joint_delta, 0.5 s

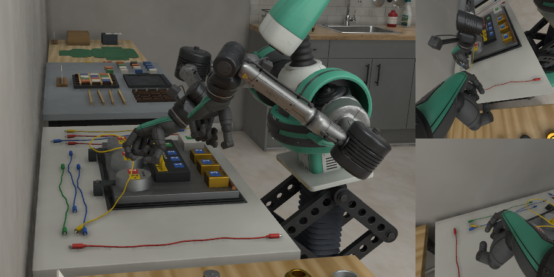R joints 110 -8 -95 80 54 -90 142, 549 187 176, 35 39 -85, 73 -68 -1, 12, tips 17 28 106, 18 66 108, 6 44 74, -10 40 66, -21 39 60. L joints 72 79 -30 101 114 -107 -40, 400 371 264, -14 16 -98, -31 93 19, 11, tips 17 -28 107, 17 -66 108, 6 -43 74, -10 -40 66, -21 -39 59. Torso joints 196. Base. Camera 754 1622 680, -24 -93 -29, -97 24 4

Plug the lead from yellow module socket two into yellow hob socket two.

R444489516487437483502501t500500500i499500500m500500499r500500500l500500500 L516510474500503508492501t500500500i500501500m500500500r500500499l500500500 B500500500
